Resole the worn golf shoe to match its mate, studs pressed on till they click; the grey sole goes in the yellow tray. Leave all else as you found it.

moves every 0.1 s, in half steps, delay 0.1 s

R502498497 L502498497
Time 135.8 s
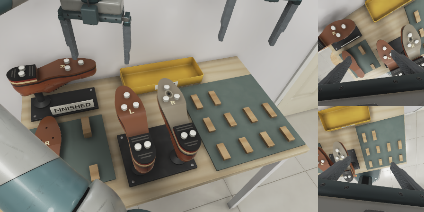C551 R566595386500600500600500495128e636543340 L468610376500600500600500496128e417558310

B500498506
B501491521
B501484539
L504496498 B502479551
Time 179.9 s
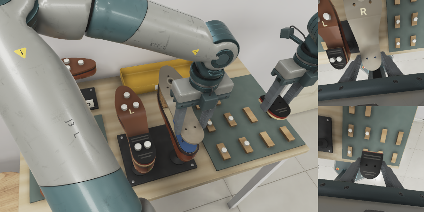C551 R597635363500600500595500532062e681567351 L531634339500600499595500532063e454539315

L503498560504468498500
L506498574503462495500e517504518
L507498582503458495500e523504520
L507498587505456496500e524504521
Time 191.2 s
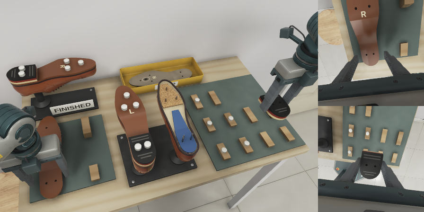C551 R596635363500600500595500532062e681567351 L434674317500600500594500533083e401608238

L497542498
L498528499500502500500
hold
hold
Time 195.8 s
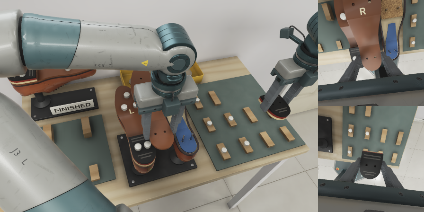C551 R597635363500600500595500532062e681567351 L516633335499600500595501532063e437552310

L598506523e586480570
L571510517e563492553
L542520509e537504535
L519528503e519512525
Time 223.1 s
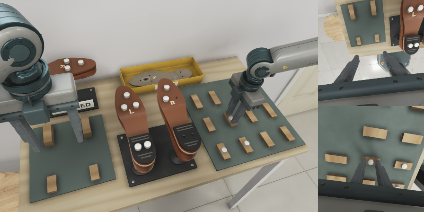C551 R581679382500600500532500405030e655573365 L454618316500600500595500531077e403583256

R501506498
hold
R501500498500500500470
hold
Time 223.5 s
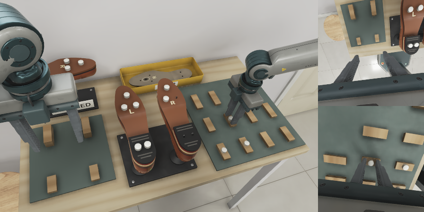C551 R581680382500600500532500405017e655573365 L454618316500600500595500531077e403583256

hold
hold
R501494498
R498472496
R491444496
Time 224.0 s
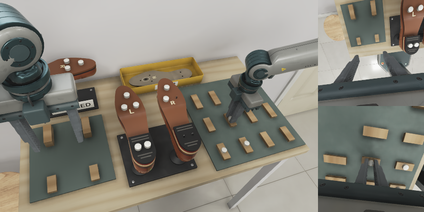C551 R581678382500600500532500405017e655573365 L454618316500600500595500531077e403583256

R467420492
R442408490e455448491
R421402485e437444493
R414402485e430446493
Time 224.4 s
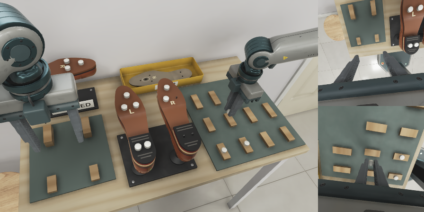C551 R573664381500600500532500405017e649564363 L454618316500600500595500531077e403583256

R412402484e428452492
R413404482e427454490
R413402482e427456487
R410404483e422460486
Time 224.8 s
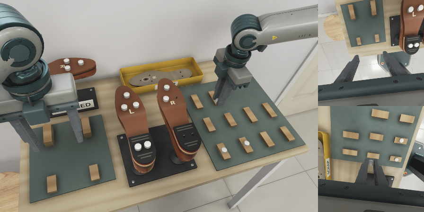C551 R559649379501600500532500405017e640557362 L454618316500600500595500531077e403583256

R401416482e412466487
R394432479e402476487
R388458480e396490490
R390478481e395502492
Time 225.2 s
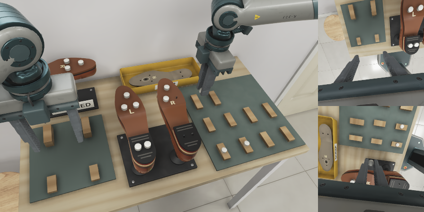C551 R539635375501600500532500405017e621550359 L454618316500600500595500531077e403583256

R407498483e411510496
R432510486
R462522491
R483530496
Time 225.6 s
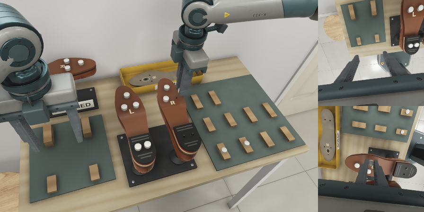C551 R526635373501600500532500405017e609551358 L454618316500600500595500531077e403583257

R497524498
R501512498501500503500
hold
hold
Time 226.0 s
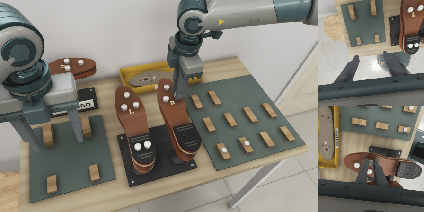C551 R524639373500600500532500405017e607553359 L454618316500600500595500531077e403583256

hold
R501504498
R501512498
R501518498
R502520497
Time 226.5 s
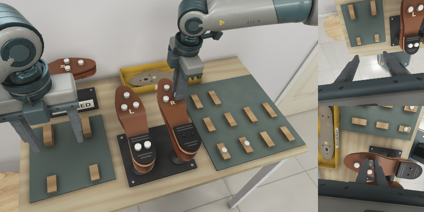C551 R524640373500600500532500405017e607554359 L454618316500600500595500531077e403583256

R502520497
R502524497
hold
hold
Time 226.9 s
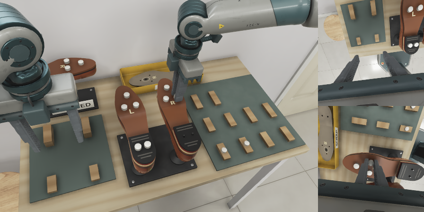C551 R524641373499600501531501405017e607555360 L454618315500600500595500531077e403583257

hold
R502522497498500499500
R502514497
R502506497
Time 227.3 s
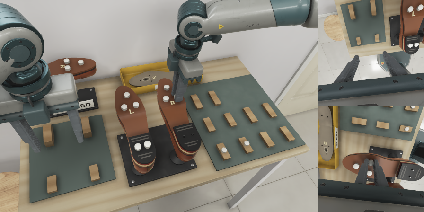C551 R524642373500600501531501405017e607555360 L454618315500600500595500531077e403583257

R502498497
R502492497
hold
hold
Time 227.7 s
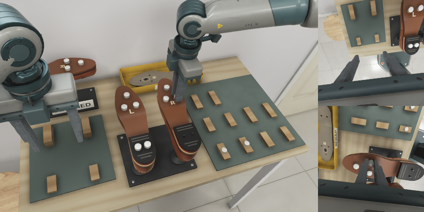C551 R524642373500600500531500405017e607555360 L454619316500600500595500531077e403583256

hold
R502490497500500500513
hold
hold
hold
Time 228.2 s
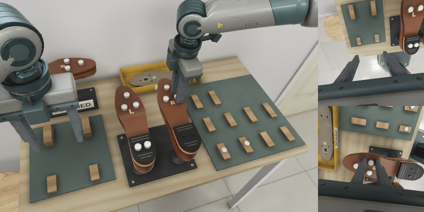C551 R524640373500600500531500405030e607554359 L454618316500600500595500531077e403583256

R506486499
R511462495
R535450480e533466486
R571460459e568458485
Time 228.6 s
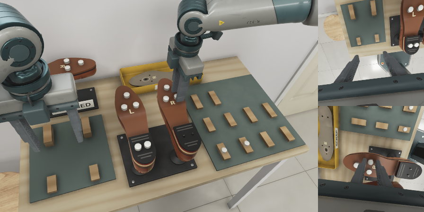C551 R525638373500600500531500405030e607553359 L454618316500600500595500531077e403583256

R601482443e595462487
R619500435e606472490
R616522436e602484492
R608550440e588500499
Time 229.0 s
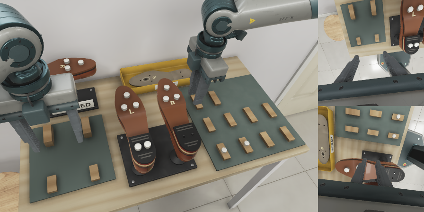C551 R539634365500600501531501405030e622546356 L454618316500600500595500531077e403583256

R592576446e568516507
R580598453e549532516
R569610459e532542524
R563616463e524546526
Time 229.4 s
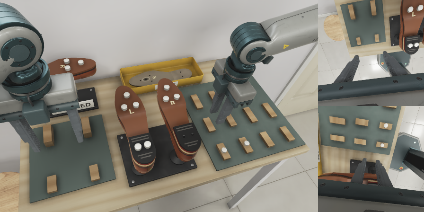C551 R557648355500600501531501405030e637549358 L454618316500600500595500531077e403583256

R558612464e515548527
R553600468e512546525
R541584475e506542523
R527568485e498538521
